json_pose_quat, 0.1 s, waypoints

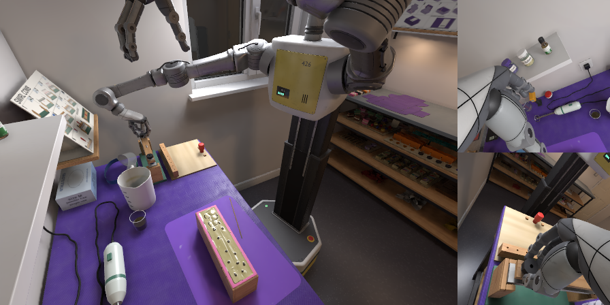R 602 -525 144, -1 0 -100, -81 58 1, 18, tips 16 34 134, 28 69 135, 6 66 135, -11 44 62. L 675 -6 606, 0 0 -100, -100 0 0, 104, tips 9 10 133, 25 -112 135, 6 -113 135, -11 -113 131. Base. Camera 893 461 687, -54 -61 -58, -74 67 -1
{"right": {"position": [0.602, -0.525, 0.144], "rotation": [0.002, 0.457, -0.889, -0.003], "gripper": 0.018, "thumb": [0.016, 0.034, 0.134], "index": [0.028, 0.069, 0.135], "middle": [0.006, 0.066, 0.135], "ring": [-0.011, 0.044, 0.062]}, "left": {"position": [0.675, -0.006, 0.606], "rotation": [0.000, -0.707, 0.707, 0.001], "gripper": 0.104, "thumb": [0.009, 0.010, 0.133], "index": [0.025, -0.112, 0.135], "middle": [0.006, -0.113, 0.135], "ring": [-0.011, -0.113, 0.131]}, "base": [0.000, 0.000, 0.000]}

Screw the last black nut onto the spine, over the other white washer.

{"right": {"position": [0.602, -0.527, 0.141], "rotation": [0.002, 0.455, -0.890, -0.003], "gripper": 0.003, "thumb": [0.018, 0.062, 0.123], "index": [0.023, 0.052, 0.129], "middle": [0.006, 0.054, 0.130], "ring": [-0.011, 0.045, 0.061]}, "base": [0.000, 0.000, 0.001]}
